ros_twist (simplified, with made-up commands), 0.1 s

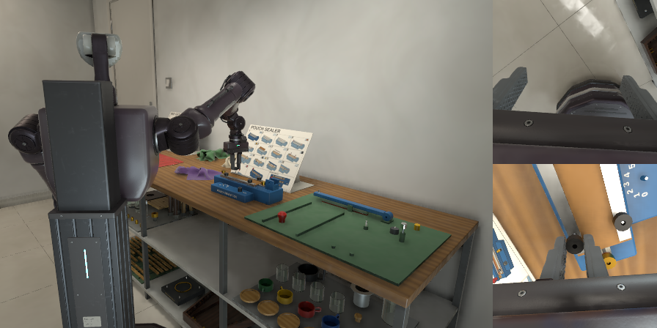R 544 -412 861, 0 0 -100, -44 90 0, 20. L 554 185 648, 0 0 -100, 0 -100 0, 110. Base. Camera -956 -354 1237, 97 -7 -23, -7 -100 2

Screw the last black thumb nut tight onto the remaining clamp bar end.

right_twist: {linear: {x: -0.001, y: 0.002, z: -0.032}, angular: {x: 0.00, y: 0.00, z: 0.00}}
right_gripper: {position: 0.000}
left_twist: {linear: {x: 0.000, y: 0.000, z: 0.000}, angular: {x: 0.00, y: 0.00, z: 0.00}}
left_gripper: {position: 0.110}
cmd_vel: {linear: {x: 0.000, y: 0.000}, angular: {z: 0.00}}
